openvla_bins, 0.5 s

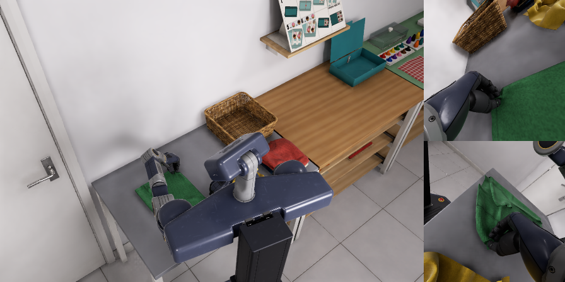R 40 282 1896, -2 70 71, -82 39 -41, 5, tips 14 36 125, 21 56 126, 4 56 126, -12 55 122, -28 57 109. L -194 152 2020, 2 67 75, -64 58 -50, 3, tips 14 -38 125, 21 -56 126, 4 -56 125, -12 -58 121, -28 -58 109. Base. Camera 2389, 0 -69 -73

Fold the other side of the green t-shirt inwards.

126 129 128 128 128 128 0 129 133 127 128 123 128 128 124 128 128 122 128 128 123 128 126 129 127 128 128 128 0 128 125 127 128 130 128 128 130 128 128 136 128 129 134 128 128 128 128
